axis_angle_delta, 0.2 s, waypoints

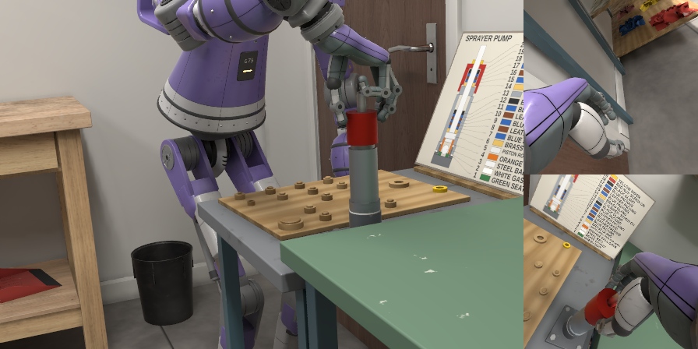R 649 -247 971, 0 0 -100, 37 93 0, 45, tips 15 16 125, 23 77 125, 6 76 125, -10 40 66. L 197 276 435, 0 0 -100, -100 1 0, 34, tips 15 -22 124, 21 -72 125, 4 -71 126, -12 -72 122. Base. Camera 1365 -990 1121, -78 59 -22, 62 78 -7

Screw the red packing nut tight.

right position: -0.1 -0.1 -0.1; rotation: 0.00 0.00 -1.00 4.5; gripper: 2.8; thumb: 0.0 0.5 0.0; index: 0.0 -0.5 0.0; middle: 0.0 -0.5 0.0; ring: 0.0 0.0 0.0
left position: 0.0 0.0 0.0; gripper: 3.4; thumb: 0.0 0.0 0.0; index: 0.0 0.1 0.0; middle: 0.0 0.0 0.0; ring: 0.0 0.0 0.0
base: 0.0 0.0 0.0
